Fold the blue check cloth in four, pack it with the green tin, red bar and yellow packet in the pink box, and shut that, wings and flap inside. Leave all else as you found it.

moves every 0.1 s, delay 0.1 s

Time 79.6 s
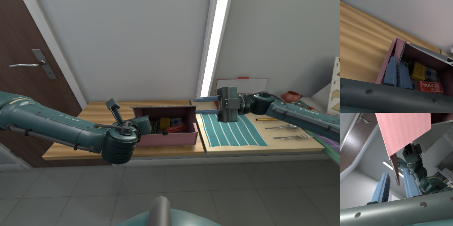C538 R515562333400499494503580439027e619558279 L465583343492543590598485516003e400535297

hold
R500500501500500500496
hold
R500500500500500500496
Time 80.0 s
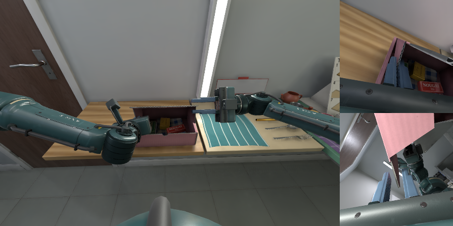C538 R515561333400499494503580439023e619558279 L465583343492543590598485516003e400535297

hold
R501500500500500500496
hold
R500500501500500500496
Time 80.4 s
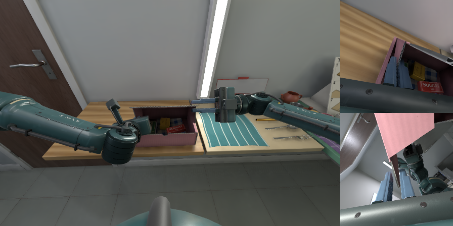C538 R515561333400499494503580439015e619558279 L465583343492543590598485516003e400535297

hold
R500500500500500500497
hold
R500500500500500500497
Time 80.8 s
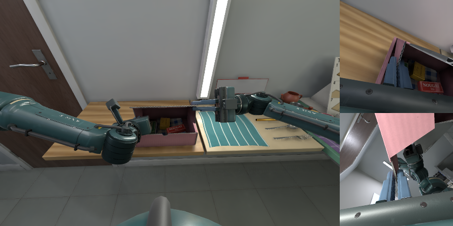C538 R515561333400499494503580440006e619558279 L465583343492543590598485516003e400535297

hold
hold
hold
L500500501500500500519
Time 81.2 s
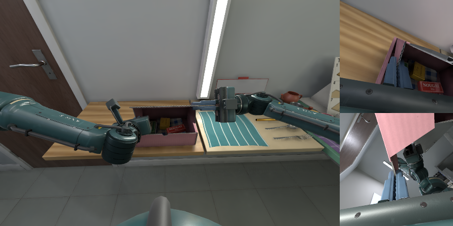C538 R515561333400499494503580440002e619558279 L465583343492543590598485516003e400535297

L500500500
hold
hold
hold
